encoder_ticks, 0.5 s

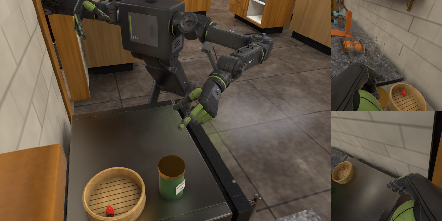R joints 105 47 -57 133 -89 88 -42, 351 -52 341, 8 78 -62, 86 -37 -36, 96, tips 15 -12 123, 21 106 124, 4 106 125, -13 107 122, -28 104 102. L joints 42 84 -36 98 84 -30 65, 562 424 220, 52 -63 -57, -82 -57 -11, 64, tips 15 7 124, 15 -100 126, 6 -43 74, -10 -40 66, -21 -39 59. Torso joints 419. Camera 1049 650 640, -70 -39 -60, -48 87 0
3239,2584,1404,3566,1040,3054,1574,96,15,-12,123,21,106,124,4,106,125,-13,107,122,-28,104,102,2531,3008,1635,3166,3005,1710,2783,64,15,7,124,15,-100,126,6,-43,74,-10,-40,66,-21,-39,59,419

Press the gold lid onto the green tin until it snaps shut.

done
